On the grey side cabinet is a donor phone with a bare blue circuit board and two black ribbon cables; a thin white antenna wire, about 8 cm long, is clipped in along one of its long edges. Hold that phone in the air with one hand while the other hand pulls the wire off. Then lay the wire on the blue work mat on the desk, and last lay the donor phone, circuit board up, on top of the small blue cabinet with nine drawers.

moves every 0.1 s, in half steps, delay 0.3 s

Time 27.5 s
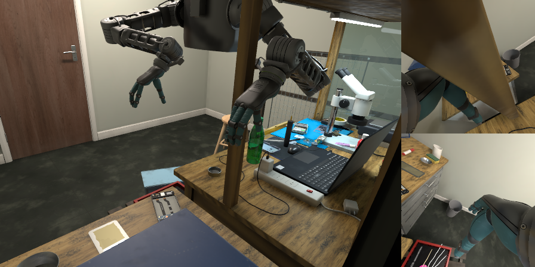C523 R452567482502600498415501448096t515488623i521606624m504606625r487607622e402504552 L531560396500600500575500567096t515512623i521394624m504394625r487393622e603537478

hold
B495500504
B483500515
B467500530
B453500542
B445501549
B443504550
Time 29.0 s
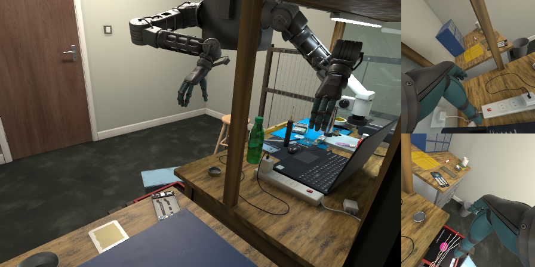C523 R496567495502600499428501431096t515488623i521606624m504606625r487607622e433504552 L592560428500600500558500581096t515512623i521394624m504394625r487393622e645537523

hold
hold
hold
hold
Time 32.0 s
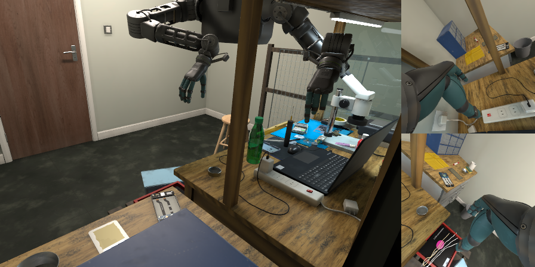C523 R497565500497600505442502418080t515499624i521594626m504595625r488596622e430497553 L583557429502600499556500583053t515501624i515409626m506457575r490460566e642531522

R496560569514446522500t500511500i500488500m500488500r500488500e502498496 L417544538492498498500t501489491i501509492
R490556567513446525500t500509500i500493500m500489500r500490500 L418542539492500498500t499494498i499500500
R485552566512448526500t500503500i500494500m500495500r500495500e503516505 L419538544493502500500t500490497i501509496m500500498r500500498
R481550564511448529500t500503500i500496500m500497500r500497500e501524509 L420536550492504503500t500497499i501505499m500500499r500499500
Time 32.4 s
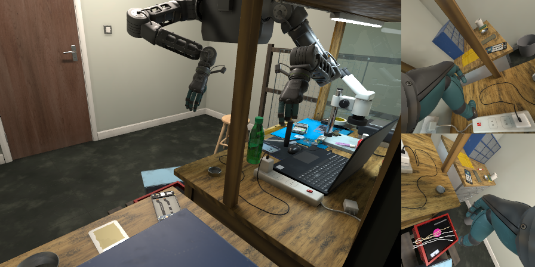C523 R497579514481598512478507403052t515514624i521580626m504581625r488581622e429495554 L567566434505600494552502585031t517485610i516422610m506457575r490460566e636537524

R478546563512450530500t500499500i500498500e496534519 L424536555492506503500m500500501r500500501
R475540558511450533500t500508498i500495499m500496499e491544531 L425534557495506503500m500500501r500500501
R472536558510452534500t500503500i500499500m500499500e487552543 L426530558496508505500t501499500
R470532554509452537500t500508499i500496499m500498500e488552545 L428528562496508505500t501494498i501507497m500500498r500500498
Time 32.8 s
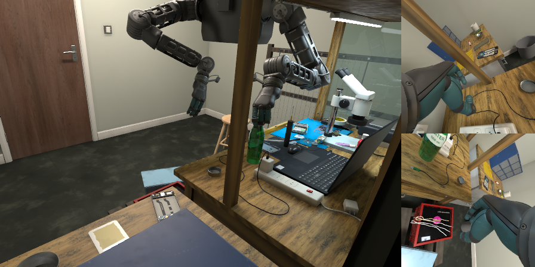C523 R494590528459591509514516402035t515521625i521571626m504571625r488571622e430498554 L550574443506599488553507584017t516476606i517430606m506457573r490460565e629543528

R471526551510454539500t500498501i500502500m500501500e489548547 L433528566496508505500t500499500i500501500m500499500r500500499
R470520547510454539500m500501500e488542548 L434528568497508507500m500500501
R471516544510454539500e489538550 L435526569498510508500m500500501r500500501
R472514541511454540500e490536551 L436524571498510508500
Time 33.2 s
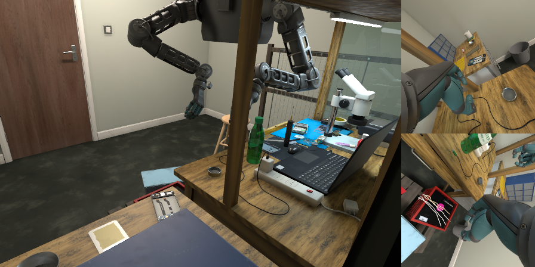C523 R488597539437577497541530414027t515526624i521568625m504569625r488570622e428507562 L535581456502599484557512581016t517475606i517432607m506457574r490460566e622547535

R473510540509456541500e491534553 L436522571497510507500
R474506538509456541500e491532553 L437522573498510508500i500499500
R475502535509456541500e492528555 L438522574498510508500e490502518
R478500533512458542500e493524556 L442520577498512508500e494500513
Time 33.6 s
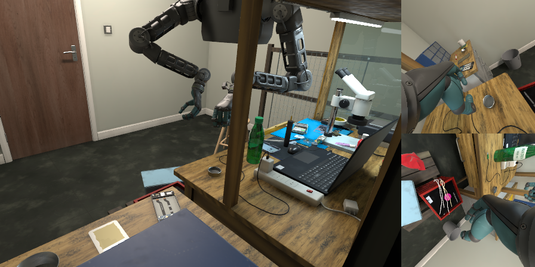C523 R481600548422558479555550433030t515524625i521569625m504569625r488570622e426516572 L521586470496598482562516577016t517475606i517431607m506456574r490460566e616549544

R481498531512458542500e494522558 L441518575498512508500e495500503
R484498531510458543500e494522558 L441520579498512508500e491504501
R486496530510458543500e495518560 L442518577498512508500e490504492
R489494528513458544500e496514561 L443518578498512508500e487504494
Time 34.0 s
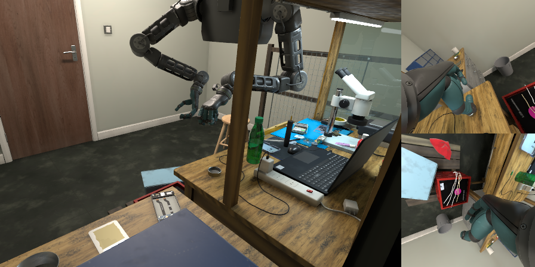C523 R476599555418537457555571456030t515524625i521569625m504569625r488570622e424521583 L508590486489598481566521572017t517475606i517430607m506456574r490460566e613550549

R493492526513458544500e496510564 L445516577498512508500e485506491
R494494525512458545500e497510563 L446514576495512508500e484508489
R497494525510460543500e499508562 L449512570495512508500e482508486
R499494522511462540500e500504559 L457510560497512507500e483508480
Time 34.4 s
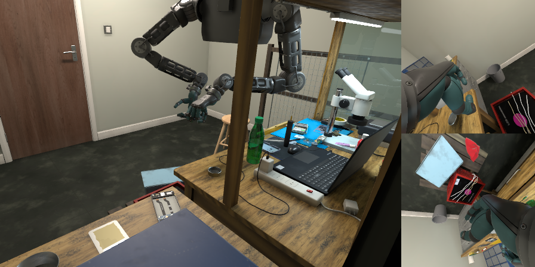C523 R474598560426517435540589477030t515524625i521569625m504569625r488570622e423525596 L496594502482597481571526566017t517475606i517430607m506456574r490460566e611551549

R503494519511466536500e500500552 L465508550499510506500e484508475
R502496515508474528500e502500544 L472508541498508504500e486506474
R502496511506480520500e501498535 L478506533498506504500e486504485
R501498506503488512500e501498521 L486502518
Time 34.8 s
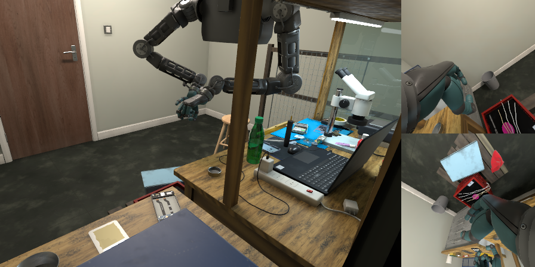C523 R474596565444504417516599494030t515524625i521569625m504569625r488570622e423527609 L486596517476595480574531559017t517475606i517430607m506456574r490460566e607552546

hold
hold
hold
hold
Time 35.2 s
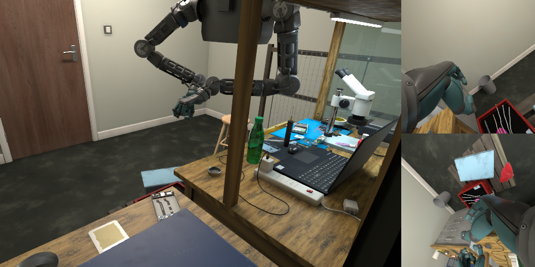C523 R475595567457500410500600500030t515524625i521569625m504569625r488570622e423526616 L481598524472594480576534555017t517475606i517430607m506456574r490460566e604553543

hold
B502500502
B506499507
B512498516
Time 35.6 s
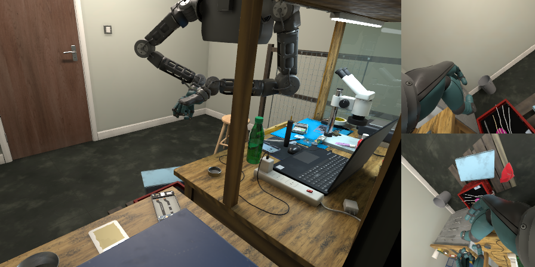C523 R475595567457500410500600500030t515524625i521569625m504569625r488570622e423526616 L481598524472594480576534555017t517475606i517430607m506456574r490460566e604553543

R496500498 B518496525
B525494533
B532492541
B538490549
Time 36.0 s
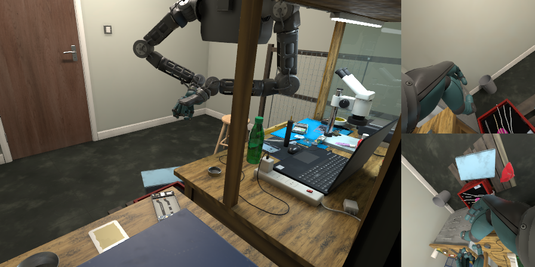C523 R473595563460500409500600500030t515524625i521569625m504569625r488570622e419526608 L481598520473594479574534558017t517475606i517430607m506456574r490460566e603553543

B543486556
B548482562
B553479568
B557475573
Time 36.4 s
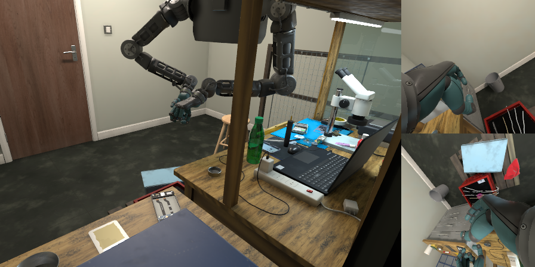C523 R467595548469500405500600500030t515524625i521569625m504569625r488570622e408526589 L478598506475594476568534565017t517475606i517430607m506456574r490460566e598553542

B559469577
B560464580
B561460582
B560455584
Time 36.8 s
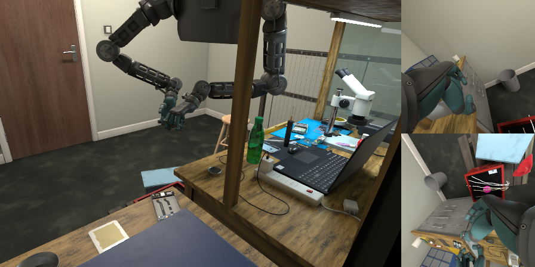C523 R455595520488500401500600500030t515524625i521569625m504569625r488570622e390526550 L475598482480594472554534577017t517475606i517430607m506456574r490460566e585553540

B557451585
B553448584
B549446582
B544445580
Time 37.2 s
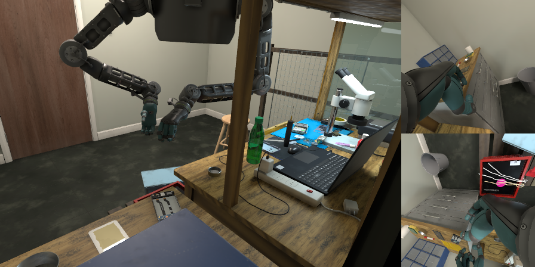C523 R443595487512500401500600500030t515524625i521569625m504569625r488570622e372526501 L471598454487594468535534587017t517475606i517430607m506456574r490460566e565553537

B539445577
B534447573
B528450568
B522453562
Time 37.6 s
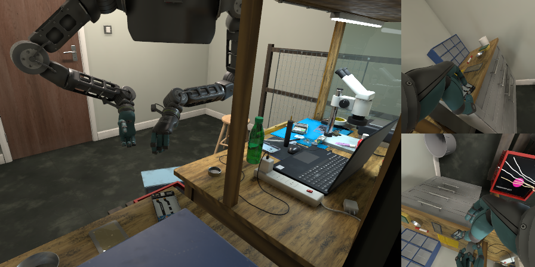C523 R433595457535500406500600500030t515524625i521569625m504569625r488570622e361526454 L468598431495594466513534593017t517475606i517430607m506456574r490460566e540553533

B518458556
B514463549
B510469541
B507475533
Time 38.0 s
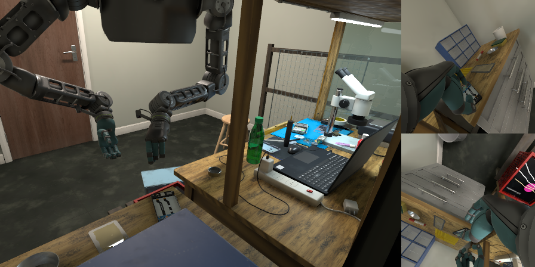C523 R427595434553500415500600500030t515524625i521569625m504569625r488570622e357526417 L466597416502594466494534594017t517475606i517430607m506456574r490460566e516553531

B505482525
B503488517
hold
hold
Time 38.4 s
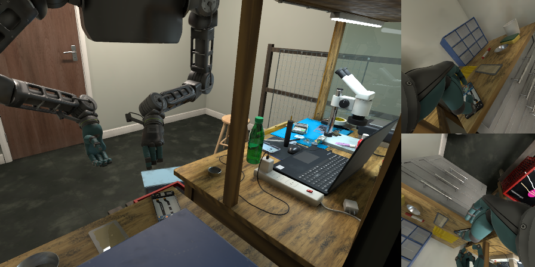C523 R424595422563500422500600500030t515524625i521569625m504569625r488570622e358526396 L465598409506594466483534592017t517475606i517430607m506456574r490460566e501553529

hold
hold
hold
hold
